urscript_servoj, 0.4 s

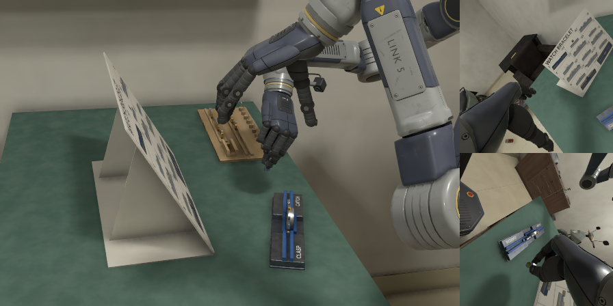R joints 39 52 -77 91 83 -72 -83, 461 -35 93, 33 16 -93, -45 90 -1, 0, tips 15 39 125, 16 55 126, 7 44 67, -10 41 59, -22 41 54. L joints 60 71 -35 111 62 -115 23, 437 321 342, 0 0 -100, -100 0 0, 96, tips 15 12 123, 21 -106 124, 4 -106 125, -13 -107 122, -28 -104 102. Torso joints 589. Base. Camera 370 1132 676, 13 -89 -44, -99 -16 3
servoj([0.6892, 0.9130, -1.3356, 1.5832, 1.4409, -1.2640, -1.4492]) # right
rq_move(255) # right
set_thumb([0.015, 0.039, 0.125]) # right
set_index([0.016, 0.055, 0.126]) # right
set_middle([0.007, 0.044, 0.067]) # right
set_ring([-0.010, 0.041, 0.059]) # right
set_little([-0.022, 0.041, 0.054]) # right
servoj([1.0449, 1.2424, -0.6112, 1.9443, 1.0901, -2.0024, 0.4010]) # left
rq_move(0) # left
set_thumb([0.015, 0.012, 0.123]) # left
set_index([0.021, -0.106, 0.124]) # left
set_middle([0.004, -0.106, 0.125]) # left
set_ring([-0.013, -0.107, 0.122]) # left
set_little([-0.028, -0.104, 0.102]) # left
set_torso([0.589])
set_base([0.000, 0.000, 0.0000])

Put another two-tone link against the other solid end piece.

servoj([0.3313, 1.0232, -1.2833, 1.3160, 1.6582, -1.4204, -1.8299]) # right
set_thumb([0.016, 0.047, 0.123]) # right
set_index([0.017, 0.048, 0.124]) # right
set_ring([-0.010, 0.041, 0.060]) # right
set_little([-0.021, 0.041, 0.054]) # right
servoj([1.0469, 1.2388, -0.6121, 1.9467, 1.0894, -2.0013, 0.4000]) # left
set_torso([0.590])
set_base([0.000, 0.000, -0.0002])
